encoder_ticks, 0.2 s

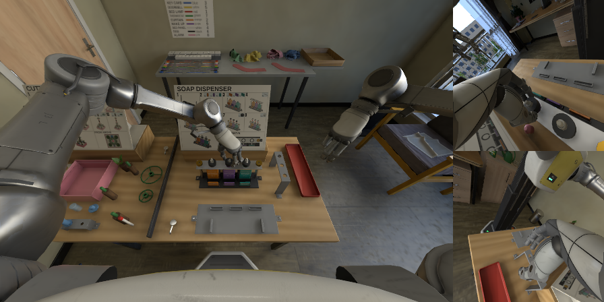R joints 68 86 -81 94 -47 86 65, 466 -370 273, -1 0 -100, -64 77 1, 51, tips 13 17 134, 26 84 135, 7 84 136, -11 43 71. L joints 89 37 -111 87 -32 44 85, 521 -13 152, 0 0 -100, 55 83 0, 31, tips 15 -27 135, 26 -73 136, 7 -73 135, -11 -43 71. Torso joints 790. Base. Head 0 50. Camera 133 -2 684, 64 0 -77, 0 -100 0
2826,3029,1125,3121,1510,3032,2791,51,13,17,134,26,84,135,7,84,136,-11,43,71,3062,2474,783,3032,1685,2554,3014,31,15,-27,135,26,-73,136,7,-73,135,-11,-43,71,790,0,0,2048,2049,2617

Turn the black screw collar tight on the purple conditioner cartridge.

2826,3028,1125,3120,1510,3032,2790,51,13,17,134,26,84,135,7,84,136,-11,43,71,3060,2443,794,2980,1680,2651,2926,14,16,-42,131,24,-65,134,7,-68,133,-11,-43,68,790,0,0,2048,2050,2617
